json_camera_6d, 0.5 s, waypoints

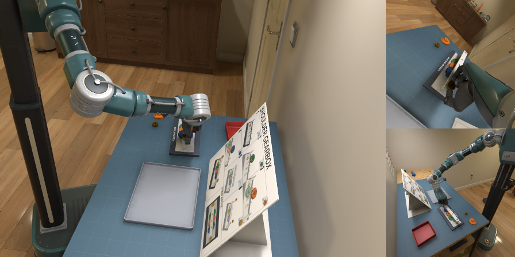R -24 39 1248, -7 82 56, -10 -57 82, 9, tips 17 30 106, 18 63 107, 7 43 67, -9 40 59, -21 40 54. Base. Camera 801, 7 -82 -57
{"arm": {"position": [-0.024, 0.039, 1.248], "rotation": [-0.992, -0.004, -0.124, -0.100, -0.566, 0.818], "gripper": 0.009, "thumb": [0.017, 0.030, 0.106], "index": [0.018, 0.063, 0.107], "middle": [0.007, 0.043, 0.067], "ring": [-0.009, 0.040, 0.059], "little": [-0.021, 0.040, 0.054]}, "base": [0.000, 0.000, 0.000]}

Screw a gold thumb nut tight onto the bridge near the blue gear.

{"arm": {"position": [-0.026, 0.041, 1.247], "rotation": [-0.718, -0.438, 0.541, 0.692, -0.368, 0.621], "gripper": 0.000, "thumb": [0.018, 0.037, 0.103], "index": [0.019, 0.053, 0.104], "middle": [0.007, 0.045, 0.063], "ring": [-0.010, 0.042, 0.056], "little": [-0.021, 0.041, 0.052]}, "base": [0.000, -0.001, 0.000]}
